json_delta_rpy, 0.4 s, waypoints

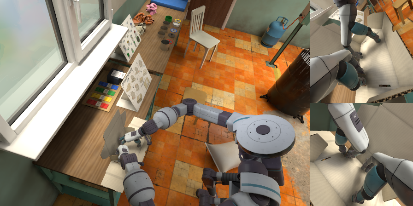R 815 -2 23, 1 -1 -100, 96 29 0, 92, tips 24 3 154, 29 115 154, 6 115 155. L 852 117 25, 29 12 -95, -42 91 -1, 0, tips 22 -43 152, 30 -61 154, 6 -62 154. Base. Camera 629 639 1328, 8 -64 -77, -95 -27 13

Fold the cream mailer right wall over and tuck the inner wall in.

{"right": {"position": {"x": -2.3, "y": -8.9, "z": 65.4}, "rotation": {"roll": 0.1, "pitch": 1.1, "yaw": -0.5}, "grip": 0.78, "thumb": {"thumb_x": -1.5, "thumb_y": -1.2, "thumb_z": -0.9}, "index": {"index_x": 0.0, "index_y": 0.2, "index_z": -0.2}, "middle": {"middle_x": 0.2, "middle_y": -0.2, "middle_z": -0.6}}, "left": {"position": {"x": 1.9, "y": 3.2, "z": -13.6}, "rotation": {"roll": 0.2, "pitch": 0.6, "yaw": 0.1}, "thumb": {"thumb_x": 3.0, "thumb_y": -27.0, "thumb_z": -11.0}, "index": {"index_x": -1.1, "index_y": 16.7, "index_z": -7.8}, "middle": {"middle_x": 1.2, "middle_y": 8.7, "middle_z": -4.9}}, "base": {"forward": 0.0, "left": -0.1, "turn_left": 0.0}}
